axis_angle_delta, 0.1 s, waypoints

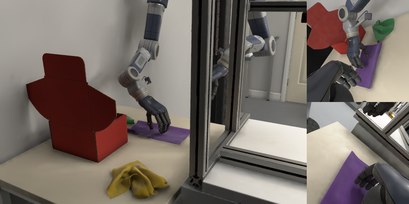R 461 -19 23, -1 3 -100, -3 100 3, 45, tips 15 17 124, 21 77 126, 4 77 126, -13 78 122, -28 80 109. L 340 132 141, 5 -7 -100, -71 70 -9, 40, tips 15 -20 124, 21 -74 125, 4 -75 125, -13 -75 122, -28 -77 109. Base. Camera 1452 559 549, -81 -49 -34, -51 86 -3

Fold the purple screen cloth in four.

right position: 0.0 0.0 -0.8; gripper: 4.5; thumb: 0.0 0.0 0.0; index: 0.0 -0.1 0.0; middle: 0.0 -0.1 0.0; ring: 0.0 0.0 0.0; little: 0.0 0.0 0.0
left position: 0.0 0.1 0.0; gripper: 3.9; thumb: 0.0 0.0 0.0; index: 0.0 0.0 0.0; middle: 0.0 0.1 0.0; ring: 0.0 0.0 0.0; little: 0.0 0.0 0.0
base: 0.0 0.0 0.0
